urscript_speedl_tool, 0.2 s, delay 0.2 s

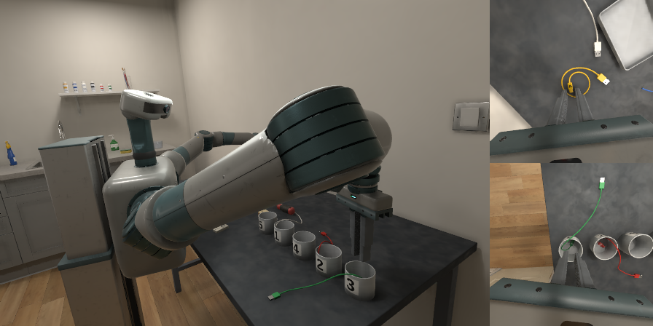R 256 381 558, 0 100 -1, -31 1 95, 17. L 57 473 1538, 0 100 1, -100 0 -6, 20. Base. Camera 488, -2 23 97, 100 8 0

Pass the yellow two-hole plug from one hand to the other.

speedl(in_tool([0.000, 0.000, 0.000, 0.00, 0.00, 0.00]), a=5) # right
rq_move(222) # right
speedl(in_tool([0.000, 0.000, 0.000, 0.00, 0.00, 0.00]), a=5) # left
rq_move(244) # left
set_base([0.000, 0.000, 0.00])
